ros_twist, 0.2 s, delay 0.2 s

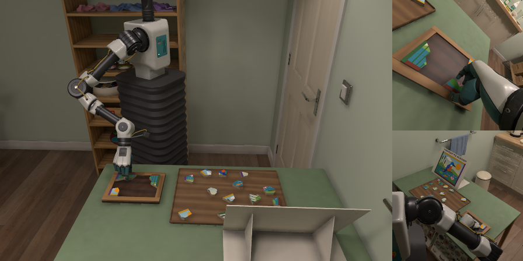R 239 -501 37, -3 7 -100, 52 -85 -8, 26, tips 15 19 124, 15 75 126, 6 43 74, -10 40 66, -21 39 59. Base. Camera 1147 -1275 898, -49 73 -48, 83 56 -1

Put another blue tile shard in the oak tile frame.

twist: {linear: {x: -0.001, y: -0.002, z: 0.046}, angular: {x: 0.00, y: 0.00, z: 0.00}}
gripper: {position: 0.025}
thumb: {thumb_x: 0.000, thumb_y: 0.000, thumb_z: 0.000}
index: {index_x: 0.000, index_y: 0.000, index_z: 0.000}
middle: {middle_x: 0.000, middle_y: 0.000, middle_z: 0.000}
ring: {ring_x: 0.000, ring_y: 0.000, ring_z: 0.000}
little: {little_x: 0.000, little_y: 0.000, little_z: 0.000}
cmd_vel: {linear: {x: 0.000, y: 0.000}, angular: {z: 0.00}}
